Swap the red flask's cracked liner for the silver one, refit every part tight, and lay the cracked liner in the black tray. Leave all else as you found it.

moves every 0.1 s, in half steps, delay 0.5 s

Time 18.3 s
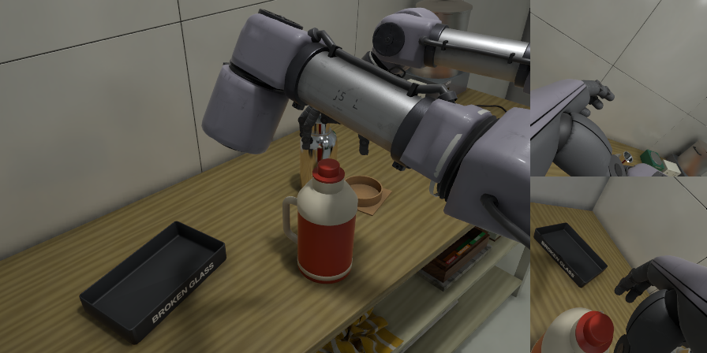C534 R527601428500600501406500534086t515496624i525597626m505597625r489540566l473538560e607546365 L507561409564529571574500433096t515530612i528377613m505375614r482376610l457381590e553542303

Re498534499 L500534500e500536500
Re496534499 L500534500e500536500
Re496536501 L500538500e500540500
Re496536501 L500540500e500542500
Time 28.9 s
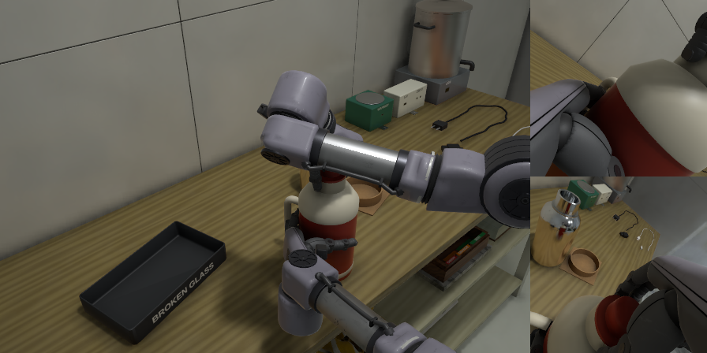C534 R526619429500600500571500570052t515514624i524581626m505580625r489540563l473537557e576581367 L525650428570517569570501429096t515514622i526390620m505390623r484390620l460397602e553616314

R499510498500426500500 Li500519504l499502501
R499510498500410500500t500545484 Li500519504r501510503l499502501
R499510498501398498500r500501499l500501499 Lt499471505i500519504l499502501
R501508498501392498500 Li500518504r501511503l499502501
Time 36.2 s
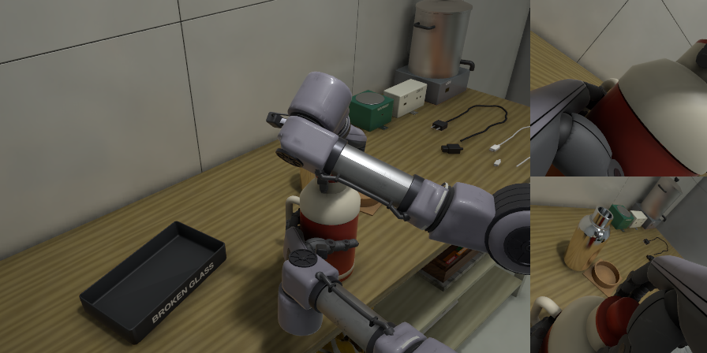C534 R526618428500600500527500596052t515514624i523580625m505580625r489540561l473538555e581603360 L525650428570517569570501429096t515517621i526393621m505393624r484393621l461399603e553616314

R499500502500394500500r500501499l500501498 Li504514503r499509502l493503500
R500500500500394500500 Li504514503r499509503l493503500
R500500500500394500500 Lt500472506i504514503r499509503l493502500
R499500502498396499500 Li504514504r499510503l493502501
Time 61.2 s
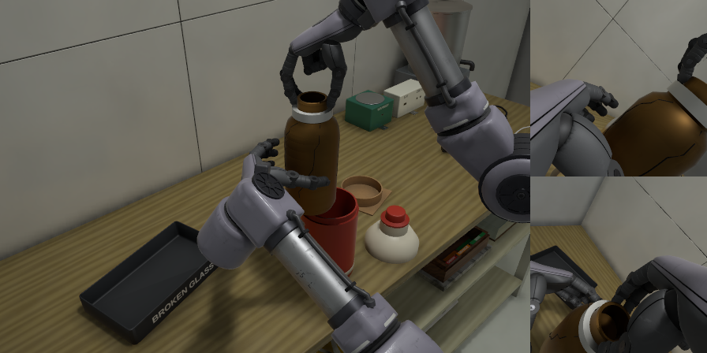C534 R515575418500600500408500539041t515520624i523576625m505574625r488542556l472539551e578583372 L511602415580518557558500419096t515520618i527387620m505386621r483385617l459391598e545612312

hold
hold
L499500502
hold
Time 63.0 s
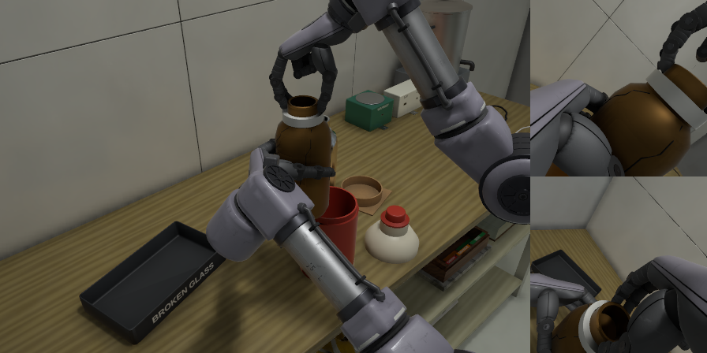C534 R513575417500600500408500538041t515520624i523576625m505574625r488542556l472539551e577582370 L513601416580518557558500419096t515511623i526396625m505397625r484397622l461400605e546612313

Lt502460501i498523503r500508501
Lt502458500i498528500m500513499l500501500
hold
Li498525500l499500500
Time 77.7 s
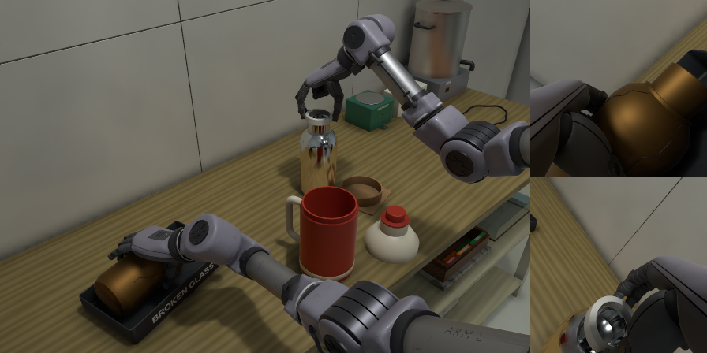C534 R527620497499600499408499538057t514511624i524583626m505582625r488542556l472540551e591610432 L435664418458591505576537446086t515504625i525403625m505403626r485402623l460397602e527619344

R504536493 Lt500501499i500499500m500497500r500497500l499497498
R504536493 Lt500507497i501494500m500492500r499492499l499494496
R504536493499500498500 Lt501516494i501487496m500487496r499488496l498492495
R504534493 Li501489495r499490496
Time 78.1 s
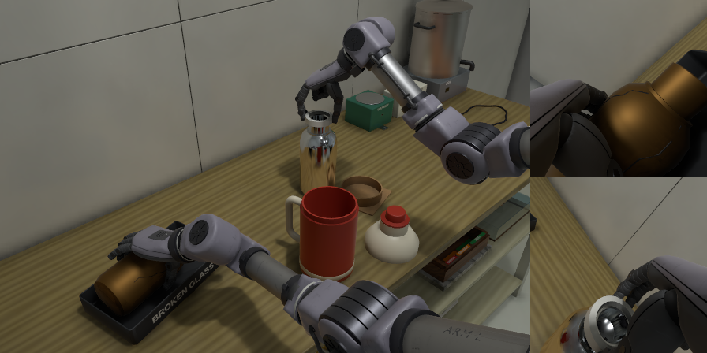C534 R527622497498600500408498538057t514511624i524583626m505582625r488542556l472540551e592611432 L435664418458591505575537446091t515507624i525401625m505402626r485401622l460397601e527619344

R504534493 Lt500508497i501492495m500494496
Lt500502499i501493496l500501501
Lt500499500i501495497m500499499r500499499l500502501
R506526493 Lm500499500l501502502
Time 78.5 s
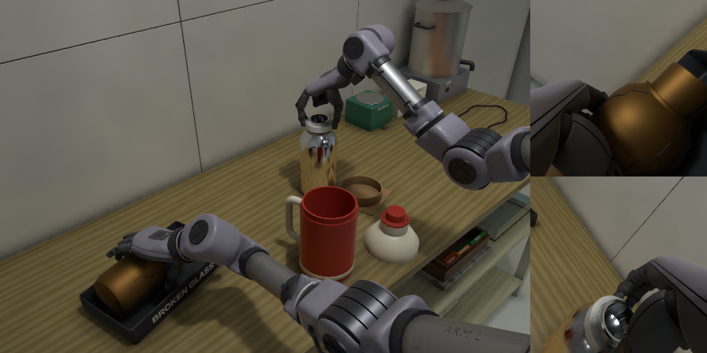C534 R527626497498600500408498538057t514511624i524583626m505582625r488542556l472540551e593613430 L435664418458591505575537446096t515514621i526392624m505393625r484393621l458390597e527619344

Lt500498501l500502502
Lt500498501l501502502
hold
L502502494
L504502493
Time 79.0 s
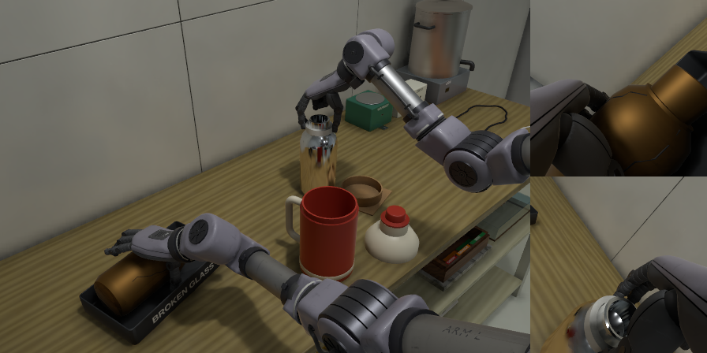C534 R527627497498600501408498538057t514510624i524583625m505582625r488542556l472540551e593614430 L435664418458591505576537446096t515522618i527389622m505387621r483387618l458388597e527618344

hold
hold
hold
R501510496499498496500t503540490i498479497m500480495 L501492496
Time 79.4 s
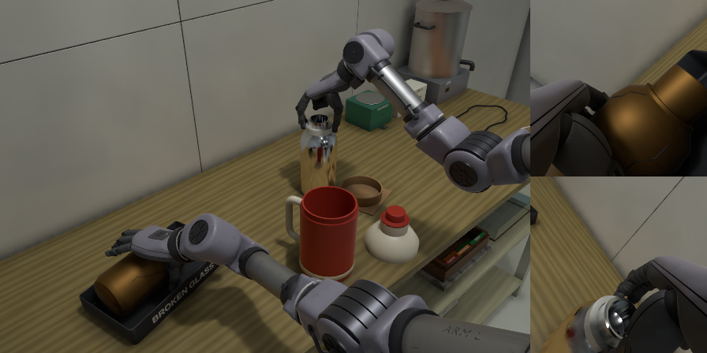C534 R527627497498600501408498538057t515511624i524583625m505582625r488542556l472540551e593614430 L435664418458591505575537446096t515519619i527389622m505386621r483387618l459391599e527619343

R500502500t501518498i499491499m500491498 L502478494
R500502500499498498500t500499500i500501500m500499500 L503462497
Rm500501500 L502452499
Ri500501500 L505444497
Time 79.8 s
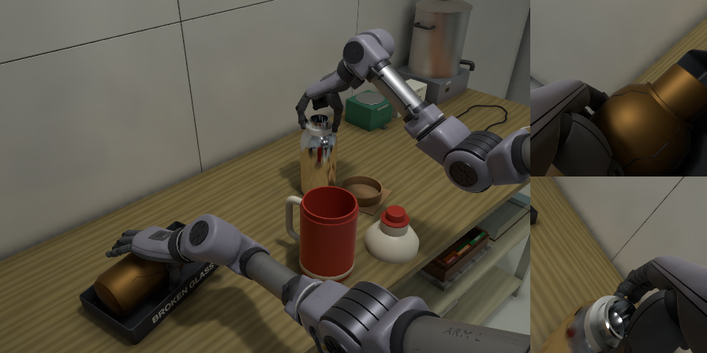C534 R527627497498600501408498538057t515511624i524583625m505582625r488542556l472540551e593614430 L435664418459591505576537446096t515519619i527389622m505386621r483387618l459391599e528619343

R500500500t500501500i500501500m500501500 L506444493
R500492500t500499500i500502500m500502500 L511446491
R500484500500502500500t501496499i501506500m500506500r500499502l500499502 L511448491
R500478500t501493500i501508500m500509500r500499505l500499504 L510456492
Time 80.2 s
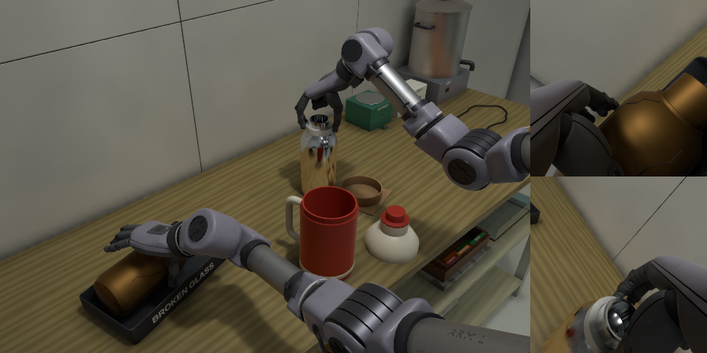C534 R527627497499600500407499537061t514508624i524584625m505583625r488542556l472540551e592613430 L435659417459591505575537446096t515519619i527389622m505386621r483387618l459391599e529620344

R500480500i501509500m500509500r500499505l500499504 L505470495
R500488500t500497501i500504500m500504500r500499506l500499505 L503484497
R500496500m500501500r500499505l500499504
Rt500501500i500498500m500498500l500499504
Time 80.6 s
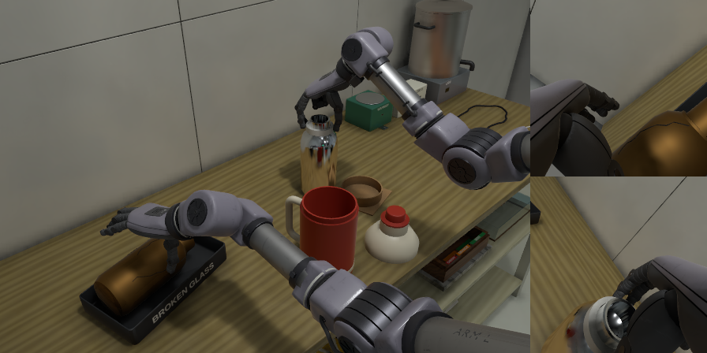C534 R527626497500600500407500537066t514506624i524588625m505586625r488542557l472539551e592612431 L437646416459591505575537446096t515519619i527389622m505386621r483387618l459391599e533621345

Ri500498500
Rt500501500i500497500r500500501
hold
L499500502
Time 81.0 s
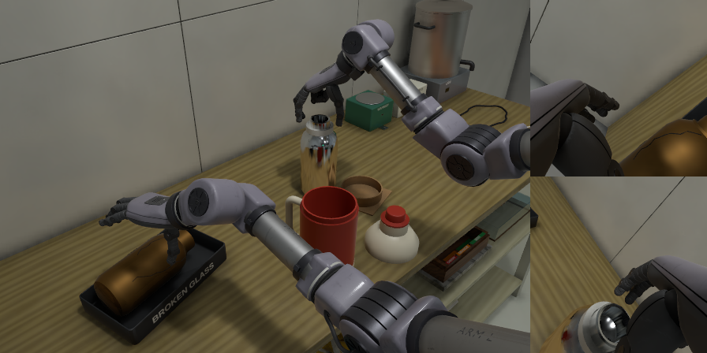C534 R527623497500600500407500538079t515500624i525595625m505594625r489541563l473538556e592611431 L438642415459591505575537446096t515519619i527389622m505386621r483387618l459391599e534621345

R499500498 L497498503
L497498503
L498500501
hold
R502500501
Rt500501500i500499500m500498500 Lt500501500i501495497r500499500
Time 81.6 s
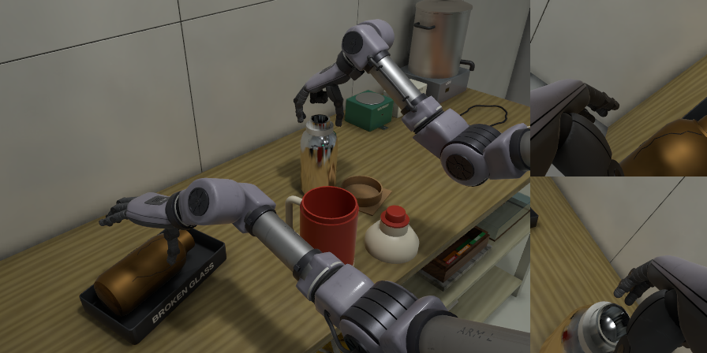C534 R527623497500600500407500538075t515501624i525592625m505592625r489540566l473537559e591611431 L438642415459591505576537446096t515519619i527389622m505386621r483387618l459391599e534620346

Rt500505500i500495500m500495500 Lt500504498i501492495m500496497r500496498l499497497
Rt500508500i499492500m500492500 Lt500508497i501492494m500493495r499493495l499496496
Rt500510500i499490500m500490500 Lt500510495i501490492m500490493r499492494l498492492
Rt500511500i499490500m500489500 Lt500510493i501489491m500491493r499492494
Rt500511500i499489500m500489500 Lt500508493i501493494r499494495
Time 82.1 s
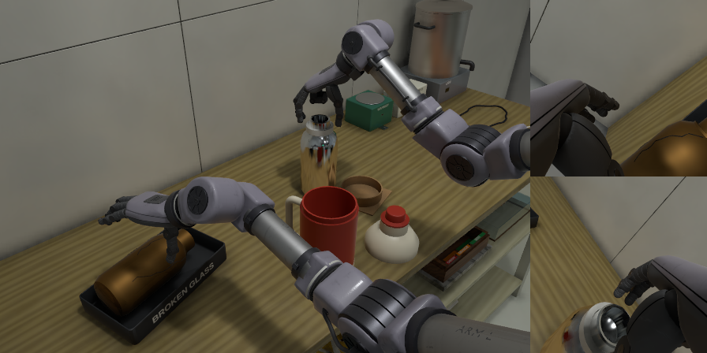C534 R527623497500600500407500538075t515501624i525592625m505592625r489540566l473537559e591611431 L438642415459591505576537446096t515519619i527389622m505386621r483387617l459391599e534620346

Rt500510500i499489500m500489500
Rt500497500i500495500m500498500 Lt499508493
Rt501510498i500496499m500496498r500500499l500500499 Ll499497497
Rt502524495i499492498m500492497r500500497l500500498
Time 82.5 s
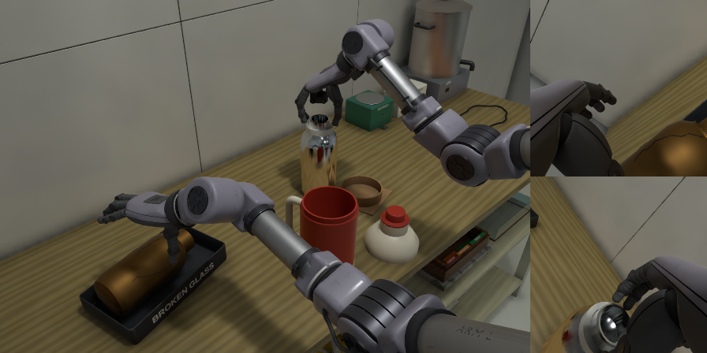C534 R527623497500600500407500538056t515511625i524582625m505582625r489540566l473537559e591611431 L438642415459591505576537446096t516524617i528380615m505378615r482379612l458387596e534620346

Rt503534491i499487497m500487496l500500497 Ll499496496
Rt502531492i499486497m500487496r500500497 Ll499496496
R500498500t503532491i499483496m500484495r500500497l500500498 L500500500501500498500
R500486500l500500498 L502500501504500495500
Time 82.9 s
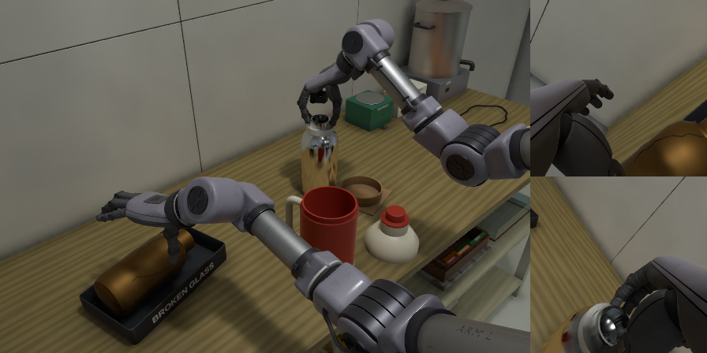C534 R527623497500600500407500538044t515515625i523574626m505574625r489540566l473537559e591611431 L438642415459591505576537446096t515531613i528375611m505374612r482374608l457385593e534620346

R500472500r500500497l500500498 L506500502507502491500
R498450501 L511500505513502485500
R498436501r500501497l500501498 L515500506517502476500
R493422494500502500500 L519502507521504470500
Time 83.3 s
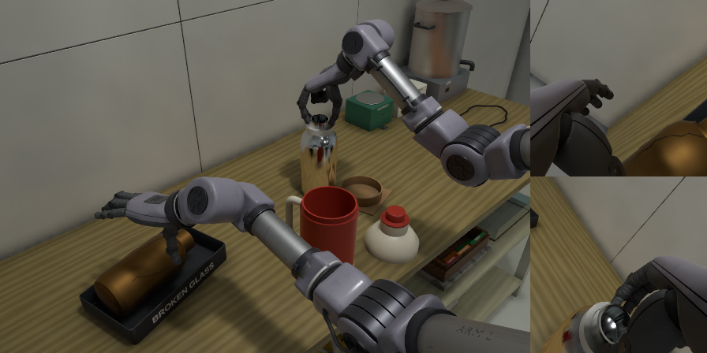C534 R527623497500600500407500538041t515518624i523574625m505574625r489540562l473537556e591611431 L438642415459591505576537446096t515533610i528375611m505374612r482374608l456381589e534620346

R489416487 L521500508521504468500
R484406477500502500500r500501498l500501498 L526502509521506468500
R480398474500504500500 L527500514523506469500
R477396471500504500500 L531502517523506469500
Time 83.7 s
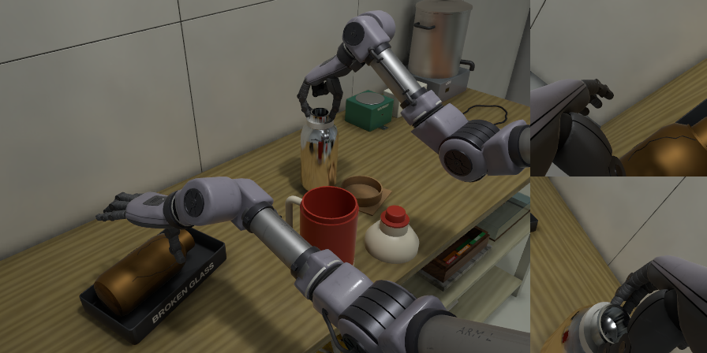C534 R527616497500600500407500538041t515518624i523574625m505574625r489540559l473537554e590609432 L440642416467594511578534448096t515533610i528375611m505374612r482374608l456380588e534620345

R479400469500504500500 L534500520523508469500
R477406464500504500500r500501500l500501499 L541500524523510469500
R473424462 L543500526523510471500
R464450451 L548500530523510469500
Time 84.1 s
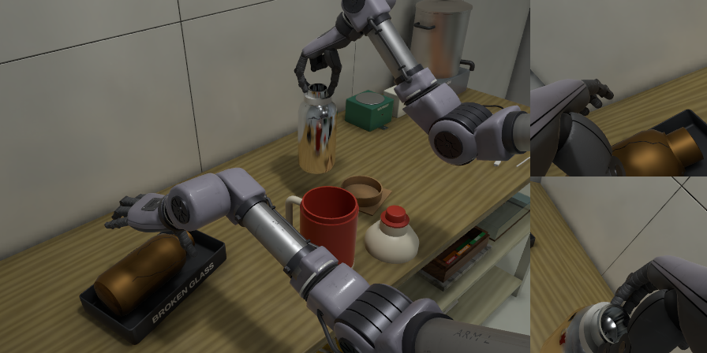C534 R524596493500600500408500540041t515518624i523574625m505574625r488542556l473539552e583598433 L446643419491595528583523449096t515533610i528375611m505374612r482374608l456380588e532621344

R458478441 L550498530523512471500
R455494436 L552498531523514471500
R454498433 L554498531523514471500
R454498435 L555496534523514471500
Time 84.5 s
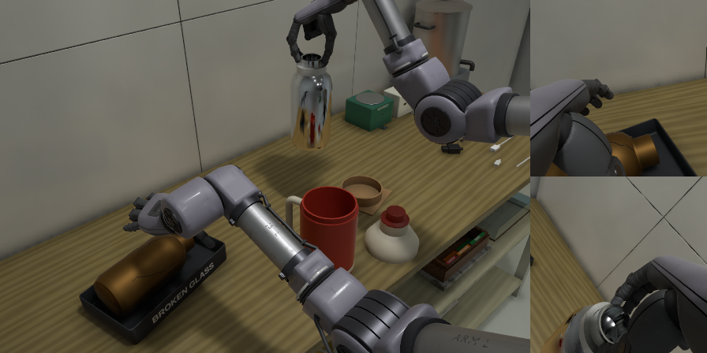C534 R520580487500600500409499542041t515518624i523574625m505574625r488543556l472540551e576589432 L454643423511590541584514447096t515533610i528375611m505374612r482374608l456380588e531622343

R455498438 L557494534524514473500
R466500451 L555494534523514475500
R476500466 L552496531521514477500
R488498484 L543498526515510481500
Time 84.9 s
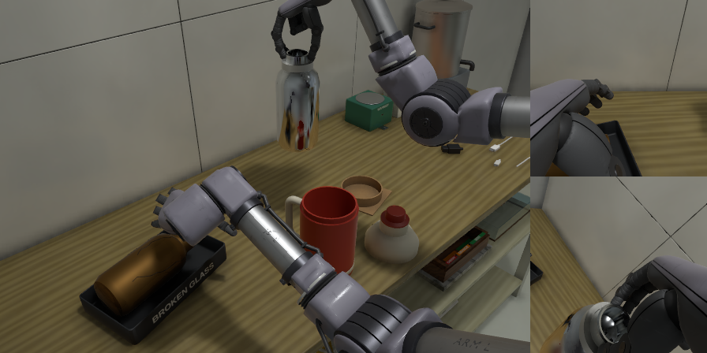C534 R511575473500600500409500542041t515518624i523574625m505574625r488543556l472540550e566586422 L467642431535576554580505441096t515533610i528375611m505374612r482374608l456380588e532623342

L526498518511506489500
L512498508506504493500
hold
hold
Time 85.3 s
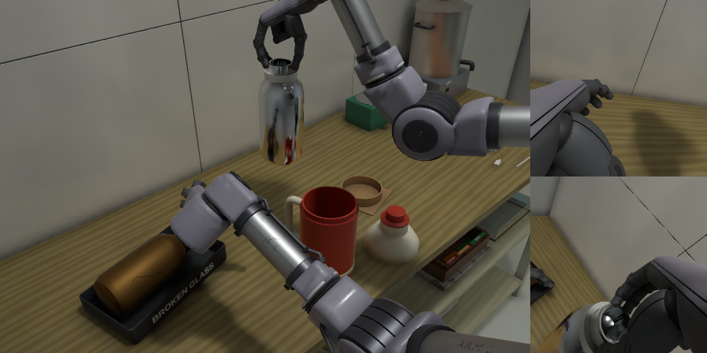C534 R504575463500600500409500542041t515518624i523574625m505574625r488543556l472540550e562586415 L478640437551561560575501434096t515533610i528375611m505374612r482374608l456380588e533624341

R500498500500502500500
L499500502
Rt505532491
B499500500
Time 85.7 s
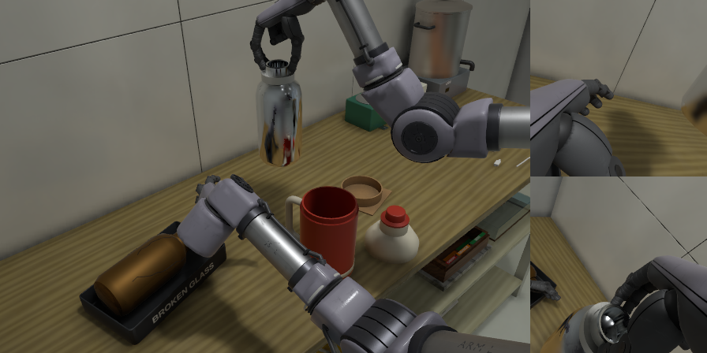C534 R503575462500600500409500542041t515518624i523574625m505574625r488543556l472540550e561586413 L483639440559553561572500431096t515533610i528375611m505374612r482374608l456380588e534625341

B492502500
B478506500
B463511500
B451514500
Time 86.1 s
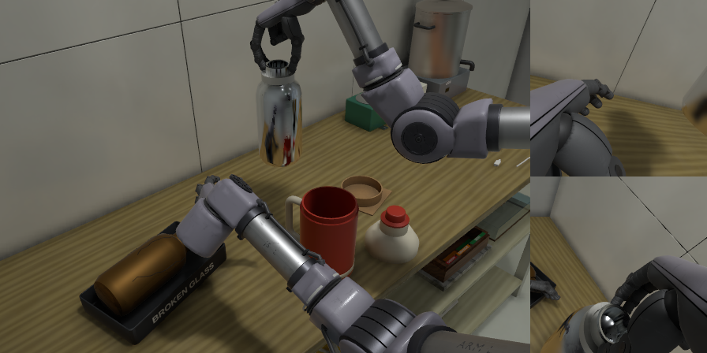C534 R503575462500600500410500543041t515518624i523574625m505574625r488543556l472540550e561586413 L483639440559553561572500431096t515533610i528375611m505374612r482374608l456380588e534624341

B444516500
B442516500
B446515500
B456512500
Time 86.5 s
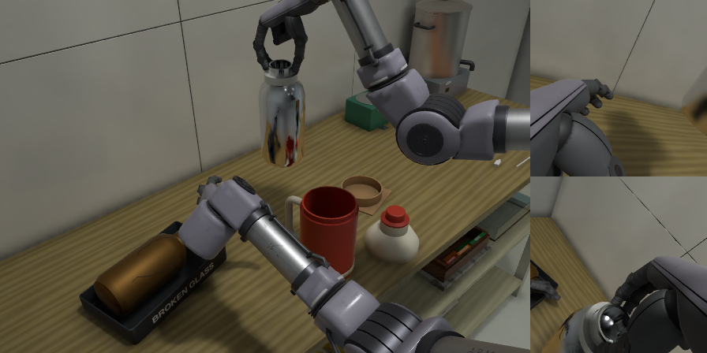C534 R506575458500600500410499543041t516518624i523574625m505574625r488543556l472540550e563586410 L485639437559553561572500431096t515533610i528375611m505374612r482374608l456380588e536624338

B469509500
B484505500
hold
hold
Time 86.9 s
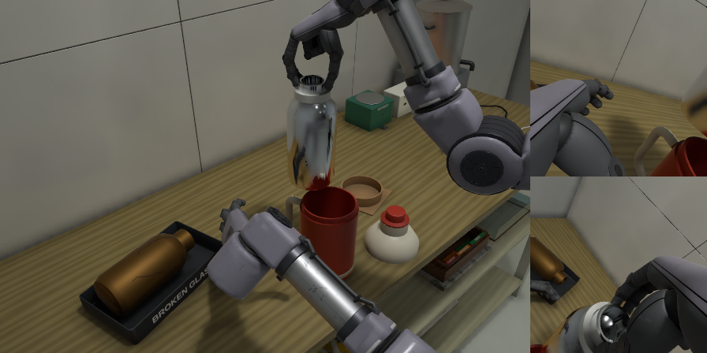C534 R520575437500600500410500543041t516518624i523574625m505574625r488543556l472540550e576586391 L500640416559553561572500431096t515533610i528375611m505374612r482374608l456380588e549624320

Rt502532491i499483496
hold
hold
hold
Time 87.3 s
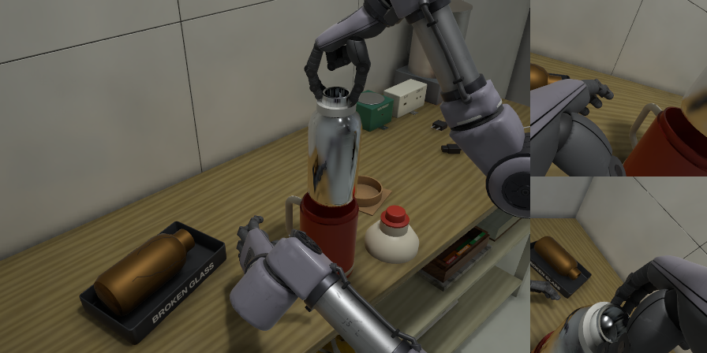C534 R527576427500600500410500543041t516518624i523574625m505574625r488543556l472540550e584586379 L507640406559553561572500431096t515533610i528375611m505374612r482374608l456380588e557624307

hold
R500510500 L505504505503500497500
R500522500 L511510511506502493500
R500532500 L521518520511502489500
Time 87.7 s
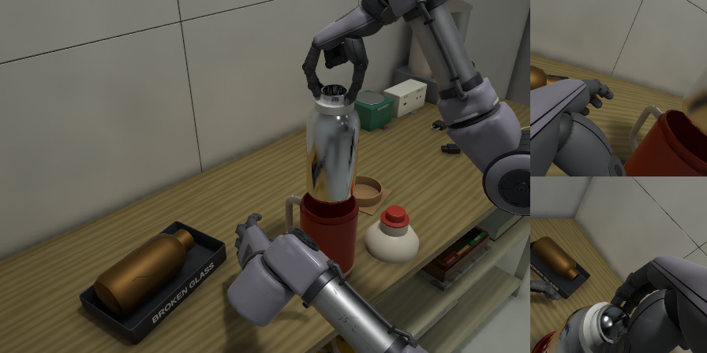C534 R526575428500600500410500543041t515518624i523574625m505574625r488543556l472540550e584586379 L506639407559553561572500431096t515533610i528375611m505374612r482374608l456380588e557624308

R500534500 L529524529517502484500
R500544500 L534528534520504481500
R499554502 L537530537520504481500
R499568502 L535530537520504481500
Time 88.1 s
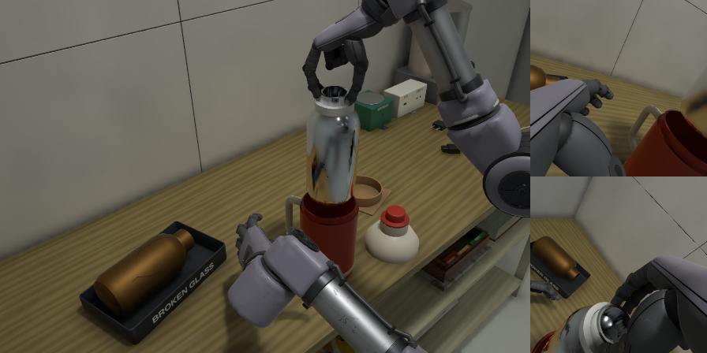C534 R526578428500600500410500543041t515518624i523574625m505574625r488543556l472540550e584588379 L507640408560550562572500431096t515533610i528375611m505374612r482374608l456380588e557624308

R500576500 L535528537520502481500
R500584500 L531522531517502484500
R500586500 L527516528511500489500
R499586502 L524508525506500493500
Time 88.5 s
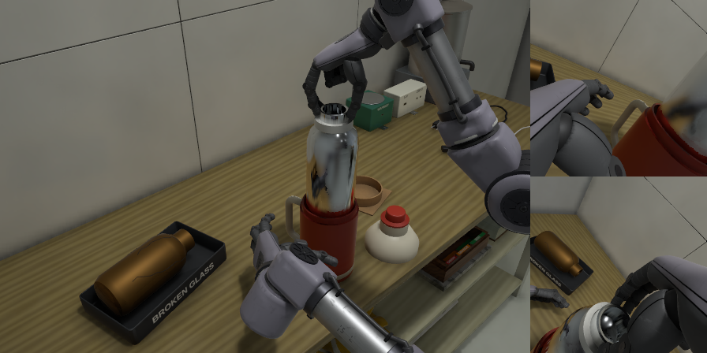C534 R526587428500600500410500543041t515518624i523574625m505574625r488543556l472540550e586595377 L514645415567534566570500429096t515533610i528375611m505374612r482374608l456380588e556624308

R499580502 L523504523
R500568500 L523500521
R500550500 L521500520
R500532500 L517500519
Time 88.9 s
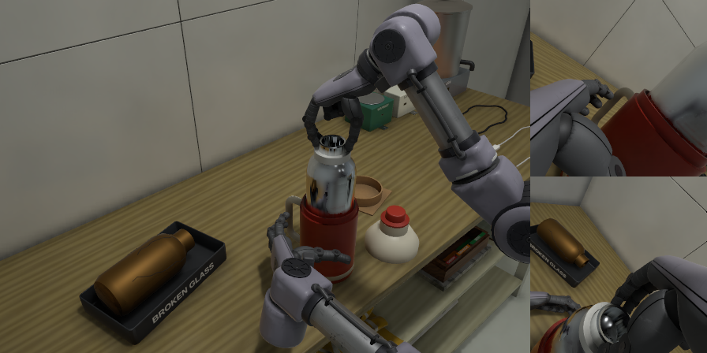C534 R526602428500600500410500543041t515518624i523574625m505574625r488543556l472540550e588603374 L520649421571519568569500427096t515533610i528375611m505374612r482374608l456380588e554621310

R499520502 L514498516
R499510502 L508498510
hold
hold
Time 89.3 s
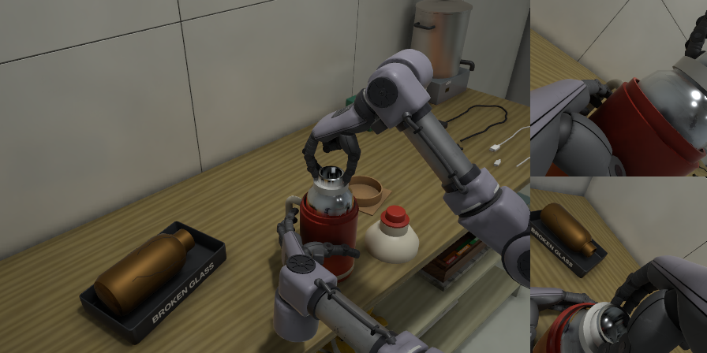C534 R526617428500600500410500543041t515518624i523574625m505574625r488543556l472540550e593613371 L525650425571517568569500428096t515533610i528375611m505374612r482374608l456380588e554618312

hold
hold
R500502500500498500500t503524494i499487497m500488496 Lt500498501i500503502m500501501r500501501l501502502
Rt501508499i500496499m500496499 Lt500496505i499506505m500505504r500504504l501505505
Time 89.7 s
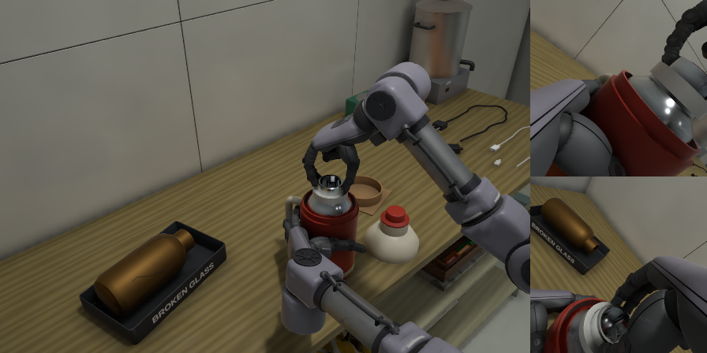C534 R526621429500600500410500543041t515518624i523574625m505574625r488543556l472540550e594615369 L528649428571517568569500428096t515533610i528375611m505374612r482374608l456380588e555616314

Rt500499500i500501500m500501500 Lt500496506
Lt500495505i499506504m500505504r501505504l501504504
Ri500501500 Lt500496502i500501501m500505504r501506504l501504504
R501500498t500499500m500501500 Lt500496501m500505504r501506504l501504504
R501488498t500498500i500503500m500503500 Lt500498500m500505503r501505504l501505504
R502472501500502500500t500494500i501507500m500507500r500499503l500499503 Lt500498500m500505504r500505503l501505503
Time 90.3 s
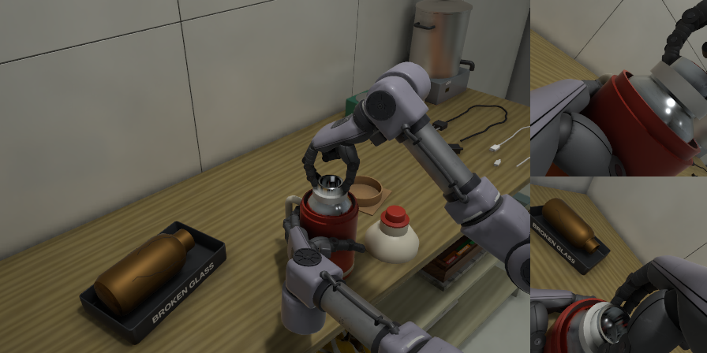C534 R526621429500600500409500542042t515517624i523574625m505574625r488543556l472540550e594615370 L528650428571517568569500428096t515531612i528377613m505375613r482375610l457383591e555616314

R505454504t500493500i501509500m500509500r500499505l500499504 L502500501t500497500i500501500m500505503r501505503l501505503
R517450507500498500500t500491500i501510500m500510500r500499505l500499505 Lt500496502m500505503r501506503l501505503
R549464520500490500500t500491500i501509500m500510500r500499505l500499505 Lt499495503m500506503r500500499l501504503
R582484533500484500500t500490500i501510500m500510500r500499505l500499504 Lm500501500r500499499l501503503
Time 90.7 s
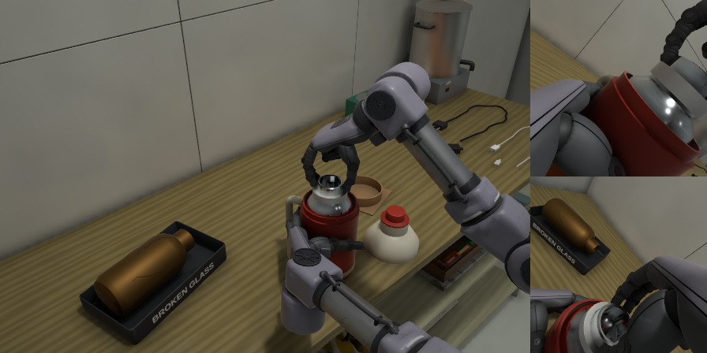C534 R526621429500600500409500542046t515515624i523576625m505576625r488543556l472540550e594615370 L528649428571517568569500428096t515525618i528380616m505382619r483383615l458388596e555616314

R601502540500482500500i501506500r500499504l500499503 Lt500503499i500501501m500501500r500499500l500500501
R601508538498482499500m500503500 Lt500488503i500508503m500505500
R588526535499482498500 Lt501470506i499517506m500511502r500504501
R573548528499482498500l500500501 Lt501457505i499521506m500514502r500507502l500501500
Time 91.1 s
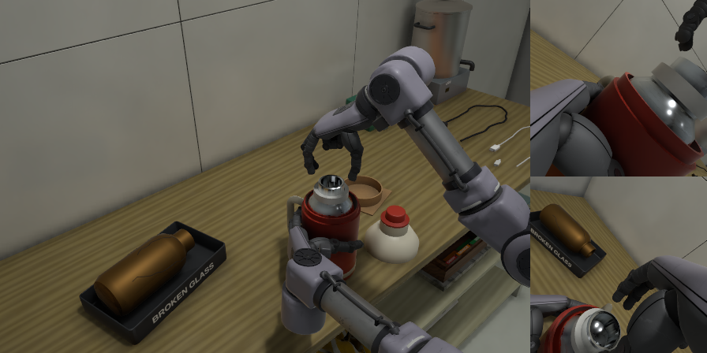C534 R527614429500600500409499542063t515508624i524586625m505586625r488542560l473539554e593612372 L528650428571517568569500428096t516520618i527381616m505388623r483388619l459394600e555616314

R558574522500480500500 Lt501463503i499516504m500516502l500503502
R545590519500482500500 Lt501462502i499518505m500519503l500504502
R536600514500484500500 Li499518505l500504502
R528596512498484499500 Li499517505m500519502l500504502
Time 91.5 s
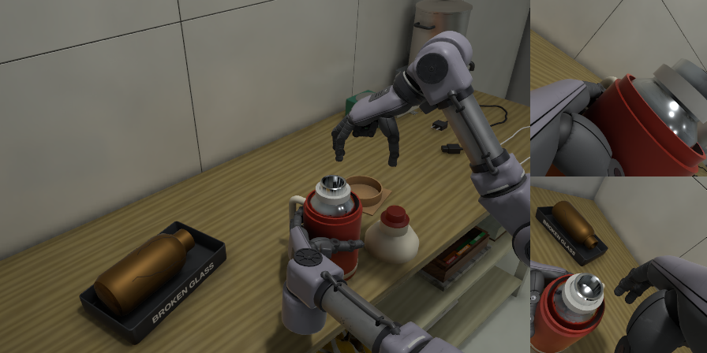C534 R546612436499600500405499531082t515498624i525595626m505595625r489541565l473538559e606618383 L528650428571517568569500428096t515518620i527383617m505390623r483387618l460395602e555616314

R521572508500488500500 Li499516504l499502501
R513546506500492500500
R505522504
Li500516504m500517502l499502501
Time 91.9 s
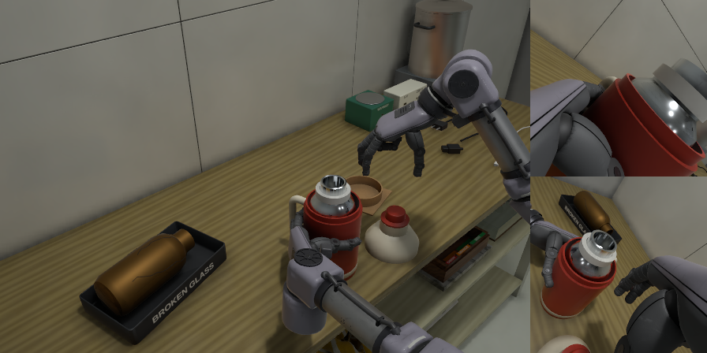C534 R558626441500600501402500518082t515498624i525595626m505595625r489540566l473538560e623626389 L528650428571517568569500428096t515512622i526390620m505391624r483390619l460396602e555616314

Li500516504m500518502l499502501
Li500517505r500505502l499503501
Li500518505r500506502l499503502
Li499519505m500520502r500507502l499503502
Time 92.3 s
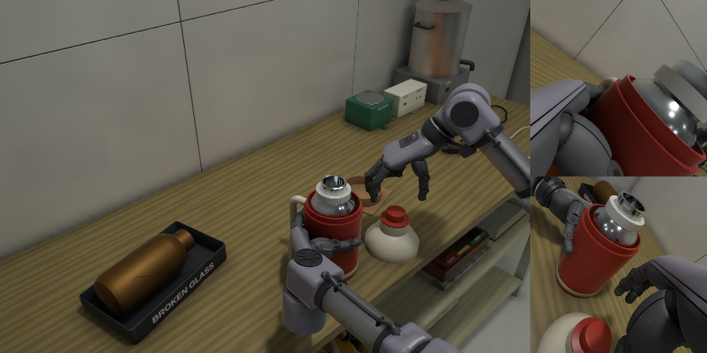C534 R563642443500600500400500509082t515498624i525595626m505595625r489540566l473538560e633631389 L528650428571517568569500428096t515512622i526391620m505391624r484390619l460397602e555616314

Lt500464501i499519505l499504502
R498498501 Lt499464501i499520505l500506503
Li499520505r500508502l500506503
Li500520505l499504502
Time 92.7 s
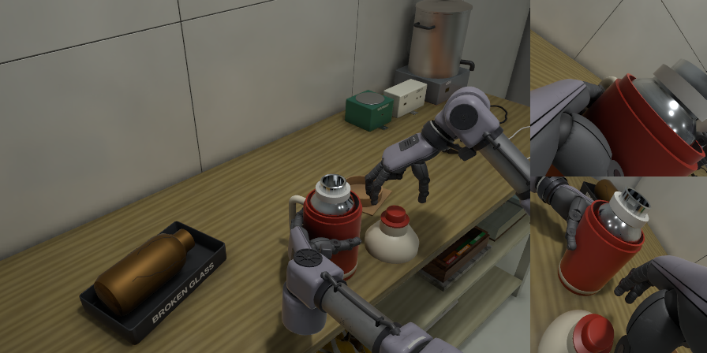C534 R563642443500600500400500509082t515498624i525595626m505595625r489540566l473538560e633631389 L528650428571517568569501428096t516511623i527389620m505390624r483389619l460396602e555616314

Li500519505l499504502
Lt498465501i500519505l499504502
R500506500t500503500i500497500m500497500 Li500520505m500521502l500504502
R502520501t501505501i500498500m500498500 Li500520505l500504502
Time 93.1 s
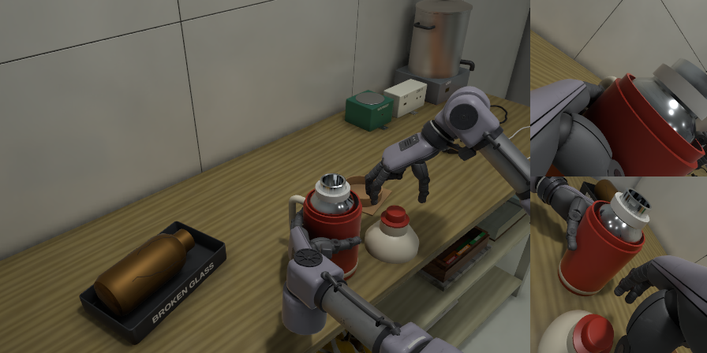C534 R563642443500600500400500509082t515498624i525595626m505595625r489540566l473538560e633630389 L528650428571517568569501428096t517511623i527388619m505389624r483389619l460396602e555616314

R502534499t501520501i499491501m500491500r500500498l500500498 Lt497465501i500520505l500504502
R502544499t500501500i500498500m500498500r500500501l500500499 Li500520505l499504502
R500546500t500508500i500495500m500495500r500499500 Li500520505l499503502
R499544502t500492499i500503499m500503500r500500501l500500501 Lt497466501i500520505l499504502
R500538500 Li500519505l500505503
